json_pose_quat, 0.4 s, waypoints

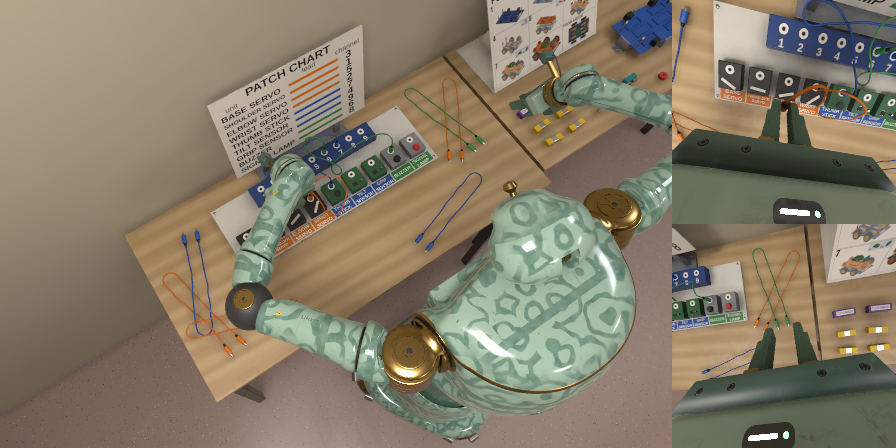R 418 -402 249, 49 5 -87, 8 -100 -1, 26. L 537 216 174, 19 1 -98, -3 -100 -2, 11. Base. Camera 35 424 1412, 29 -21 -93, -55 -83 1
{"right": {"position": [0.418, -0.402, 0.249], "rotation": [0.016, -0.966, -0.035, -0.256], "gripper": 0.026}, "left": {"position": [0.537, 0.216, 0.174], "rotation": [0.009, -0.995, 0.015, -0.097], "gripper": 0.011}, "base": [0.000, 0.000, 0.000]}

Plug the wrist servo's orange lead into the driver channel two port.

{"right": {"position": [0.418, -0.401, 0.249]}, "left": {"position": [0.635, 0.202, 0.170], "rotation": [-0.011, -0.955, -0.021, -0.296], "gripper": 0.000}, "base": [0.000, 0.000, -0.001]}
